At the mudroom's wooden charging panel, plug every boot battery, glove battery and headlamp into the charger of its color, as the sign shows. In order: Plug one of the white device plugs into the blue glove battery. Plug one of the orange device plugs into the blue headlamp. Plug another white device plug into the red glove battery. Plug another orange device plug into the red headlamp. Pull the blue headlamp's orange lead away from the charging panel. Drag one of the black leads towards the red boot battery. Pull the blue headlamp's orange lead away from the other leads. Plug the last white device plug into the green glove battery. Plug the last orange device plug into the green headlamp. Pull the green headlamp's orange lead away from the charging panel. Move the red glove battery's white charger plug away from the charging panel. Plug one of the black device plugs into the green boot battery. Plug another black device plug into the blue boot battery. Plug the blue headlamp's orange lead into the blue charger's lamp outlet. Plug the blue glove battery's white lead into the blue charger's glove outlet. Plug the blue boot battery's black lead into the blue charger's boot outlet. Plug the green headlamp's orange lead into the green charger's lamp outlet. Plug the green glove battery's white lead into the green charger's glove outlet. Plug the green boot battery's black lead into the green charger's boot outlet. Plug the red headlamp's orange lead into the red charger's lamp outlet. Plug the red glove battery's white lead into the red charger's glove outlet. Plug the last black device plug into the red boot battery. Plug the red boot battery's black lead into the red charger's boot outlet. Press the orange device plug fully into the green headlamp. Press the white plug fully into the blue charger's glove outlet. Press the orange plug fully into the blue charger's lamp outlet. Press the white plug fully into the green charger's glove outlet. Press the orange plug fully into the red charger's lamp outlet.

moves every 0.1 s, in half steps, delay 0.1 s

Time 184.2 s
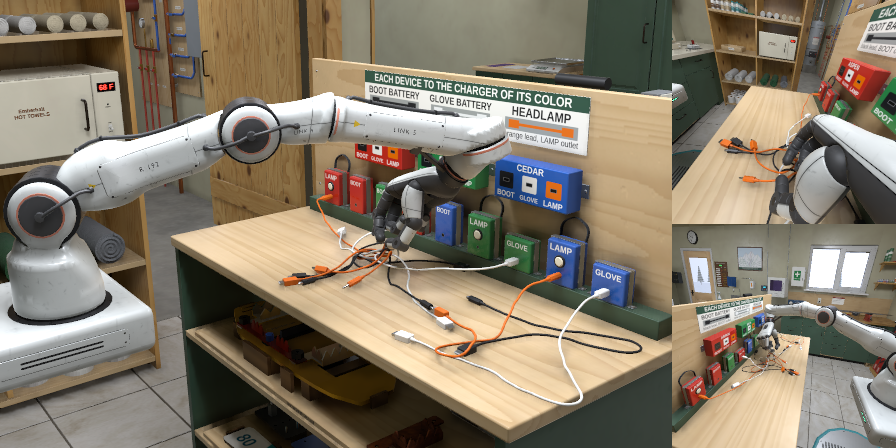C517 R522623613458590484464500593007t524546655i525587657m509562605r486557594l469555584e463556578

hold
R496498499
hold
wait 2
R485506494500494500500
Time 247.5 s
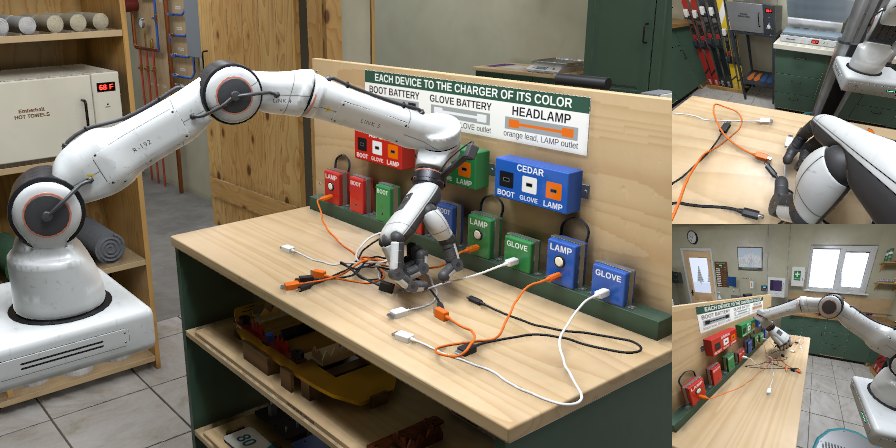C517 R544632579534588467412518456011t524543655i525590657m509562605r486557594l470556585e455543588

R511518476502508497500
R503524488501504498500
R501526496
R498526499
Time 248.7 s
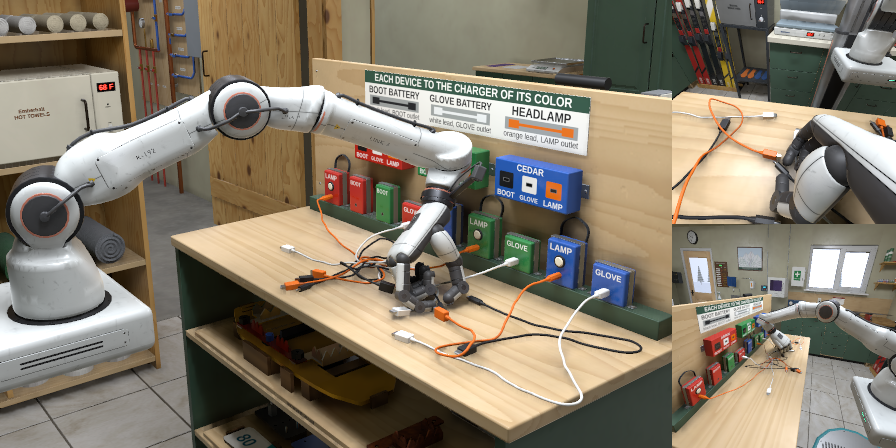C517 R545639576533588466410518460004t524548655i525585655m509562605r486557594l470556585e458548587

Rt500503500i500497502
Rt500503500i500497502
Rt500504500i500497502
Rt500499500i500497501
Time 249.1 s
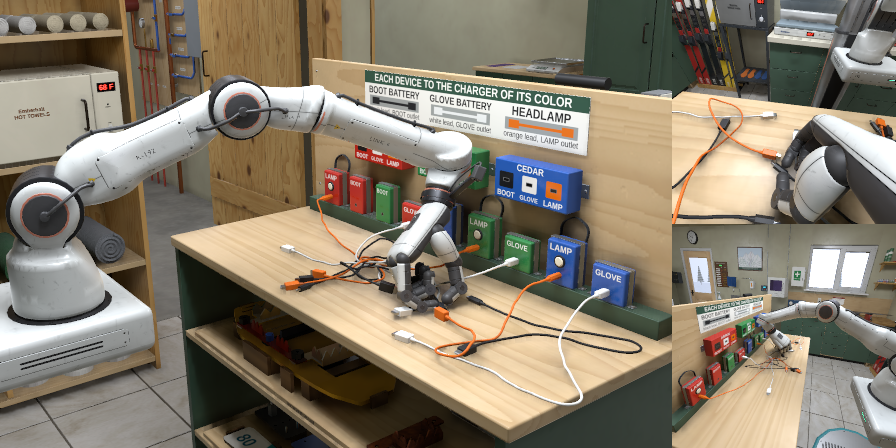C517 R545639576533588466410518460000t524552655i526581656m509562605r486557594l470556585e458548587

Rt500502499i500499500l500500499
Rt501505497i501496498m500500496r500501497l500501497
R498506499t501509496i501495497r500500496l501501496
Rm500500495r500500496l501501496
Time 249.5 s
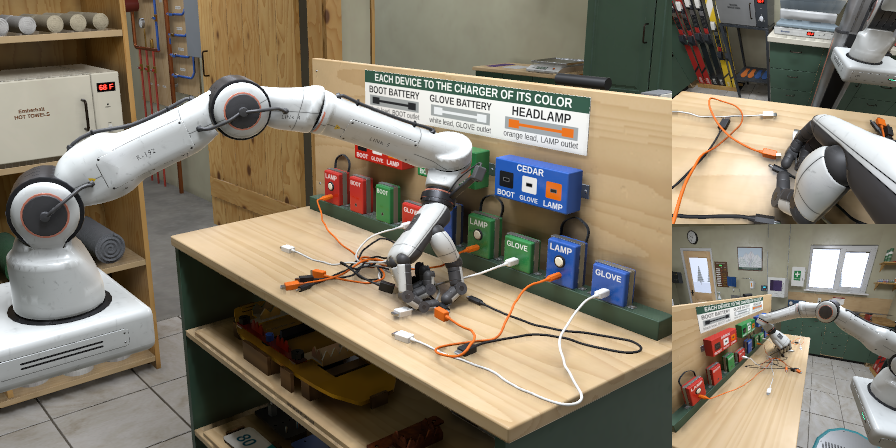C517 R545640576533588466410519460000t524553654i527579655m509562602r486557591l470556582e458548587

Rt501507497m500500495r500500496l501501497
Ri500495498r499500496l501501497
Rm500500496r499501496l500501497
Rm500500496r500501496l500501497
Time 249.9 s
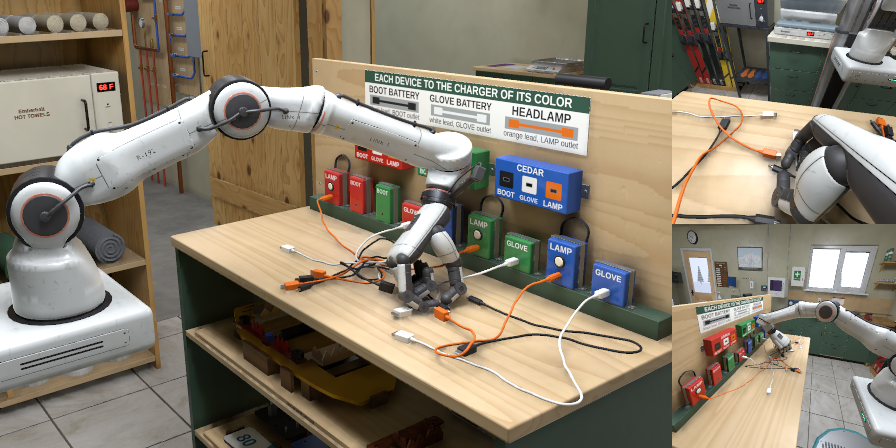C517 R545640576533588466410519460000t524553654i526579655m509562597r486557586l470558577e458548587

Rt501509496i501493497m500500496r500501496l500501497
R497494501t502516492i502487493m500501497r500501497l500500497
R497484501t503523488i504480489m500501497r499502498l500500498
R496468502499498497500m500501497r499502498
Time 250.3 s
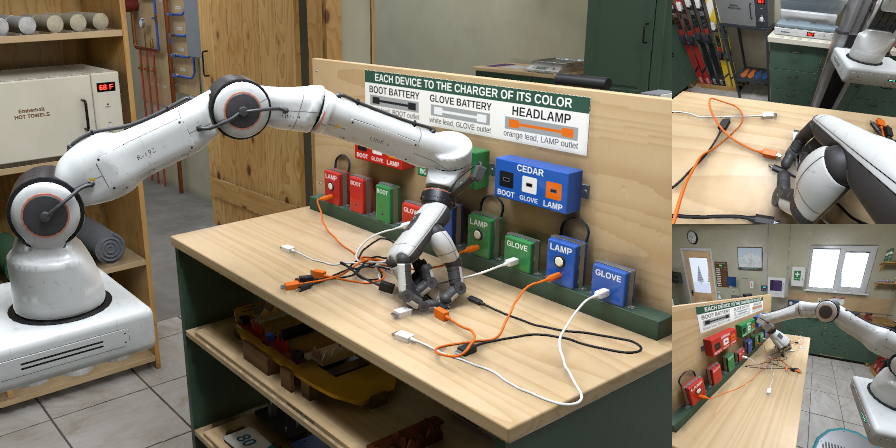C517 R545639576533588466410518460000t524554654i526579656m509563592r486559582l469558574e457547587

R493456507498492499500t502517491i503484491m500501497r500502497l500501498
R487454515499480502500t502513493i502488493m500501497r500501497l500501497
R482458524498470503500t502510495i502490495r500502498l500501498
R476462532498466503500t502512494i502488494
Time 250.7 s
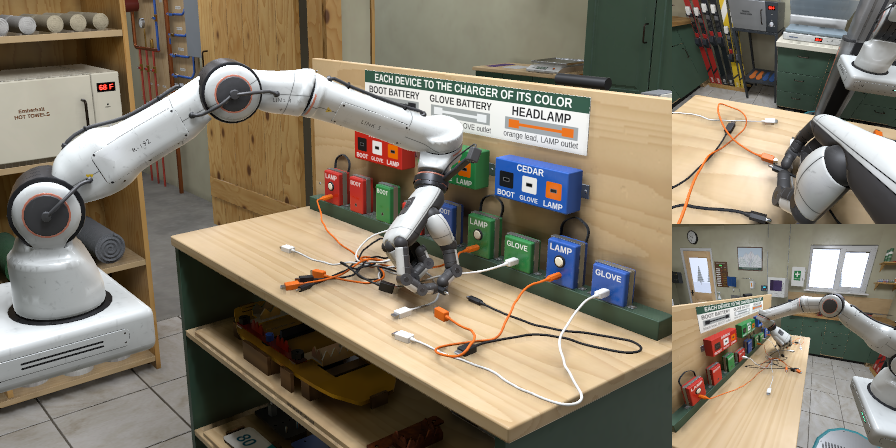C517 R543630579537588471417518448000t524554654i526579656m509564588r486561579l468560571e452537588

R472466534498466503500t502515492i503486492m500500501l501500501
R473470537498466503500t503517491i504484490
R473472537495468504500t503519489i504482488
R471474539495468504500t503521488i500479487
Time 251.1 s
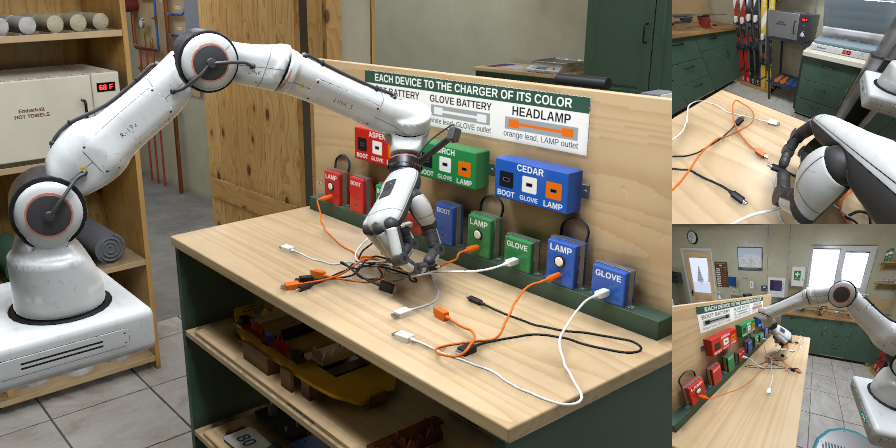C517 R538623587542588479433515428000t523555654i533579657m509564589r486562579l469560572e442526590

R471476539496466502500t505522487i497479486
R471478539496466502500
R470480540498466503500
R471484543498466503500
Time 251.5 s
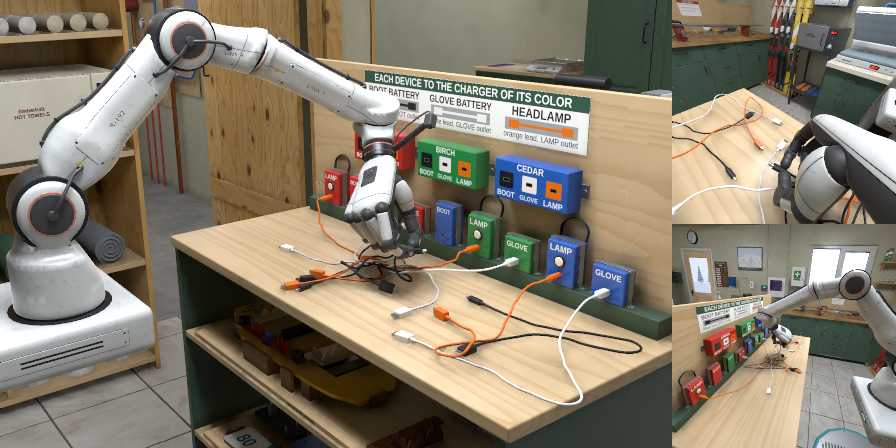C517 R533619597544589488454511412000t523555654i527579657m509564589r486562579l469560572e432517592

R470488540496466502500
R470494540494464501500
R470496540496466499500
R470498540497466501500
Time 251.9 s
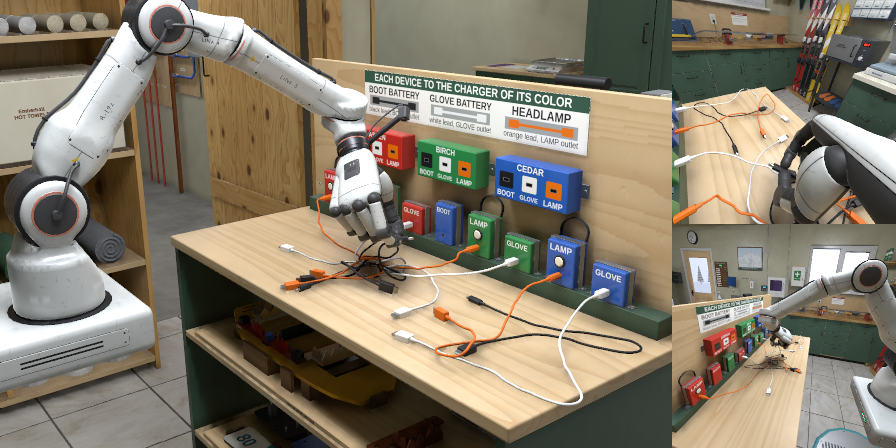C517 R527617607546589497478508403000t523555654i527579657m509564589r486562579l469560572e423511592

R469498542496466502500
R471498543496466502500
R472500541497466501500
R470500540497466501500
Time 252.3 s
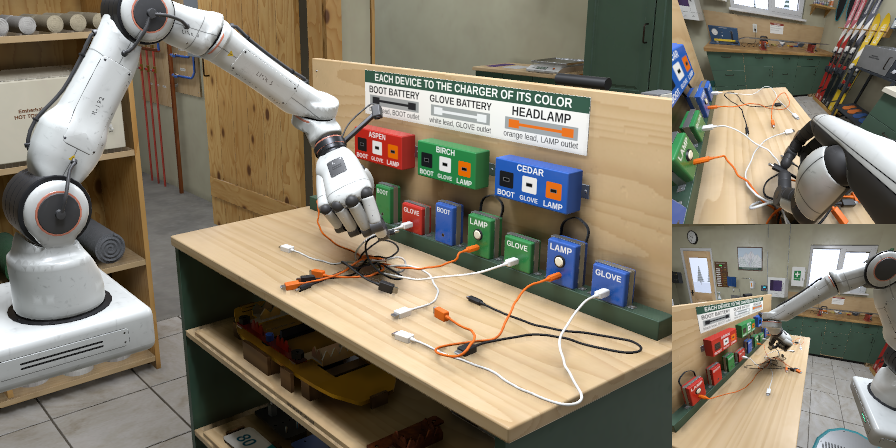C517 R521618617544589506504504400000t523555654i527579657m509564589r486562579l469560572e416507592

R470500540496464499500
R470500540497464498500
R470500540498466499500
R472498541498470499500
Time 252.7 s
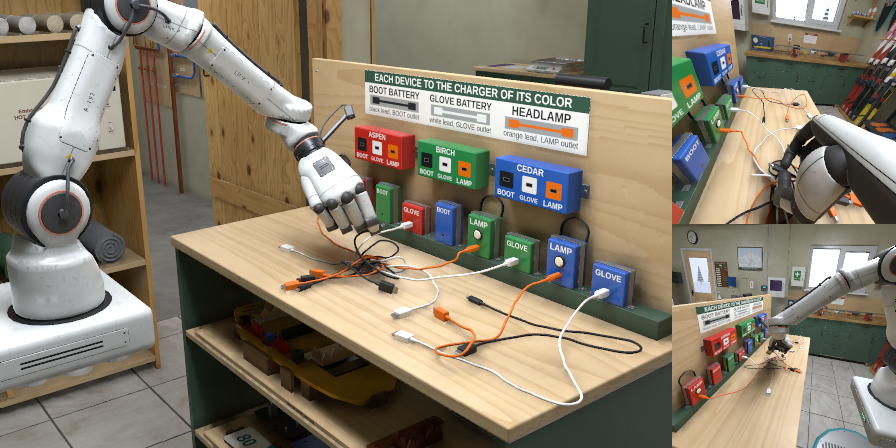C517 R514618627542589515531501405000t523555654i527579657m509564589r486562579l469560572e409504590

R473498540498476499500
R482498527498486499500
Rt507521488i504479486
Rt506518490i503482488
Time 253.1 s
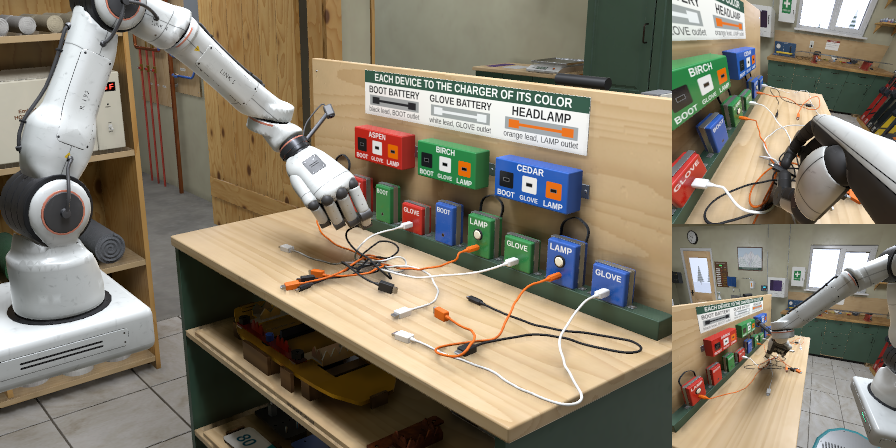C517 R511618633541589518541499409000t523555654i526579657m509564589r486562579l469560572e406503590

R499500497502500501500t505514492i502486491m500500498r499501499l500500499
Rt504510495i502490494m500501498r499501498
Ri502491495m500500499r500500499
Rm500500501l501500501
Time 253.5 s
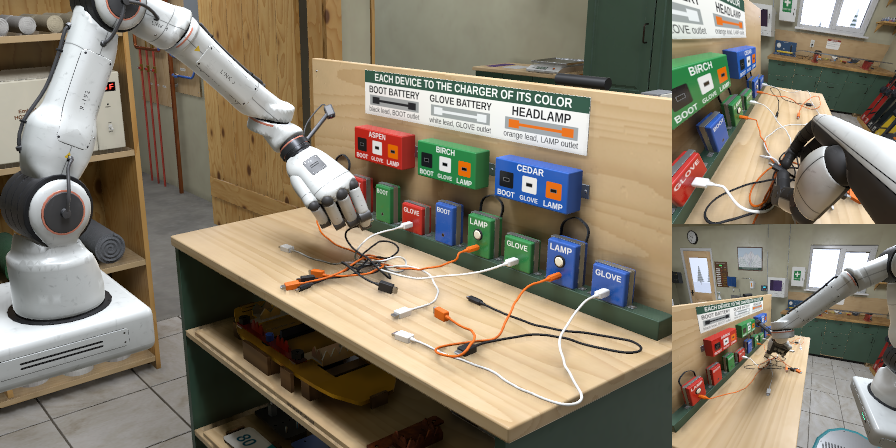C517 R511618633541589518541500409000t525554654i526579656m509565587r485562578l468560571e406503590

R498500506
R496502517499498502500
R494504530499496502500
R493506539499496502500
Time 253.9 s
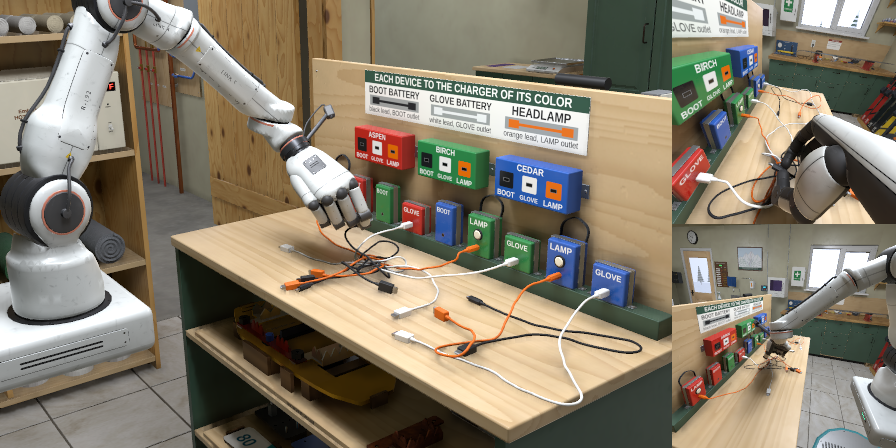C517 R510619636540590518542500409000t525554654i526579656m509565588r486562578l469560571e407504592

R492508550497494501500
R491510564497492501500
R491514578498490503500
R490518590498490503500
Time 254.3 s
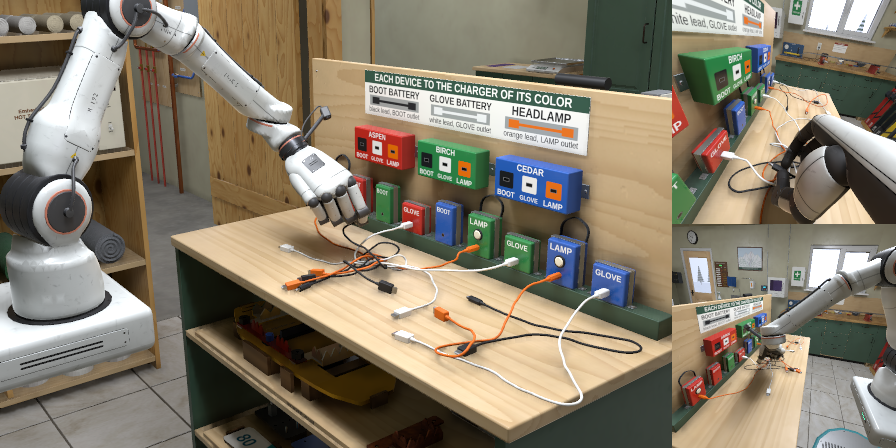C517 R508622650538591518547498412000t525554654i526579656m509565588r486562578l469560572e409508600

R495522586496490502500t502512494i502488493r500500501
R500522572497492501500t503514493i503486492m500499501
R505522557499492502500t503517491i503484490
R505518542t503519490i503482489
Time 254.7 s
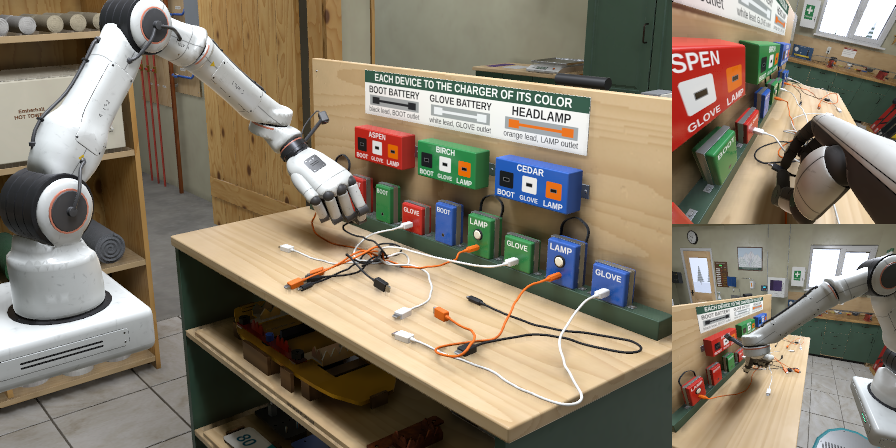C517 R508627667535592517552496415000t525554654i527579656m509564589r486562579l469560572e413515610

R504510522i503481488
R503502507t503517491i503484490m500501499r499500499
R501498498t503515493i503486492
Rt502510495i502490494l500500499
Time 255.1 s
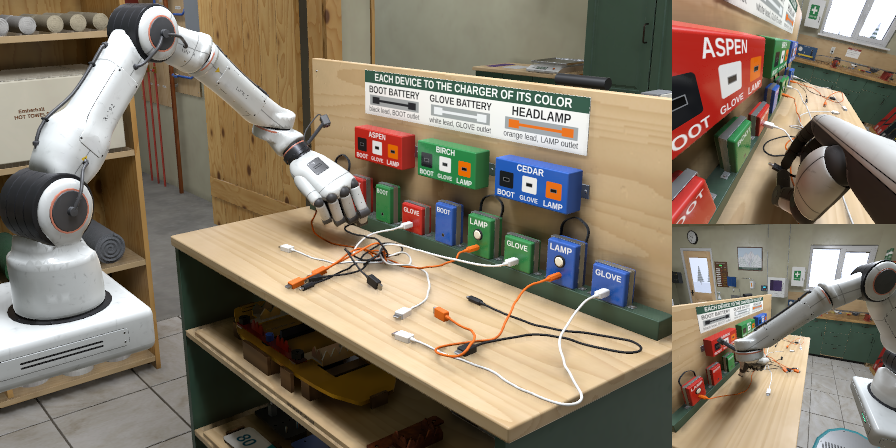C517 R509629670535592518553497415000t525554654i526579656m509564588r485561579l469560572e414517612

Rt502509495
Rl501500500
hold
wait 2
R520496513500494500500
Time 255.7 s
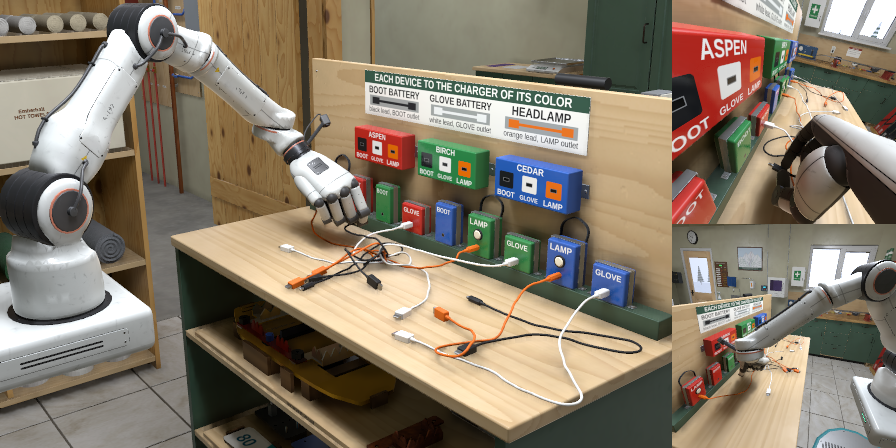C517 R509629670535592518553497415000t525554654i526579656m509565588r485561579l468560571e414517612

R536494525500490500500
R531496519500492500500i502491495m500500501
Rt502512494i502488493
Rt503515493i503486492
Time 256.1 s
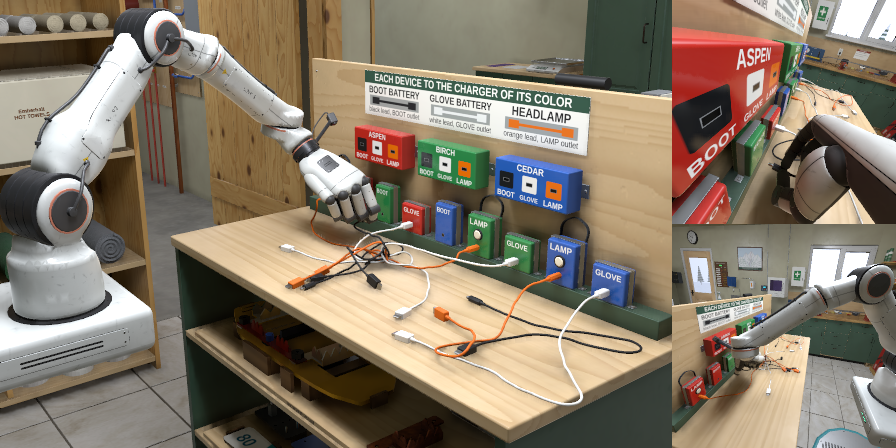C517 R515629674533592520557497418000t525554654i526579656m509565589r485561579l468560571e416520614

Rt502511495i502490494m500500499
Rt502510496i502491495
hold
R500498500m500500501
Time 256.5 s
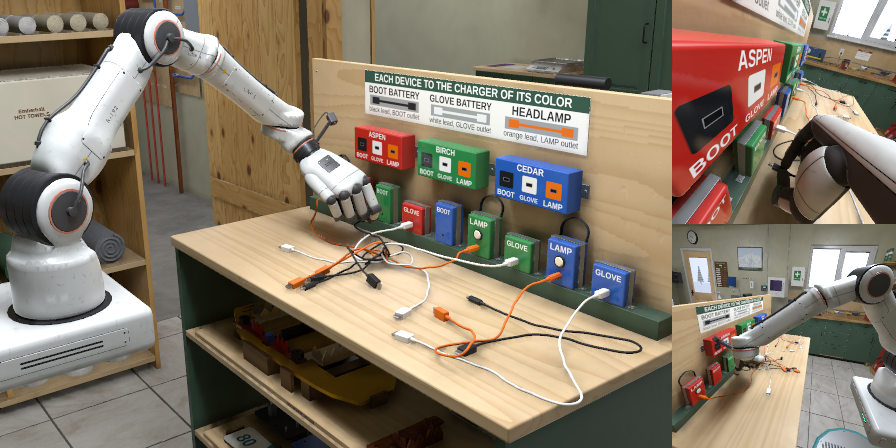C517 R514628674534592520558497418000t525554654i526579656m509565588r485561579l468560571e416520613

R508498506
R517500511
R518500510
R513500506
